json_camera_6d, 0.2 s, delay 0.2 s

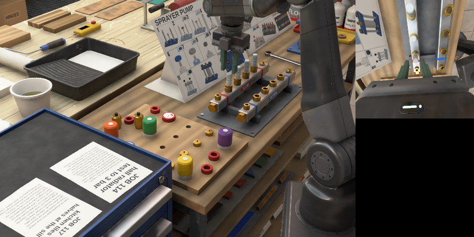R 165 -163 1589, 0 85 53, 82 31 -49, 30. Base. Camera 846, 0 -85 -53
{"arm": {"position": [0.165, -0.163, 1.589], "rotation": [0.578, -0.427, 0.695, 0.816, 0.308, -0.490], "gripper": 0.030}, "base": [0.000, 0.000, 0.000]}

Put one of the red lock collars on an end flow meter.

{"arm": {"position": [0.086, -0.166, 1.564], "rotation": [0.578, -0.429, 0.694, 0.816, 0.310, -0.488], "gripper": 0.052}, "base": [0.000, 0.000, 0.000]}
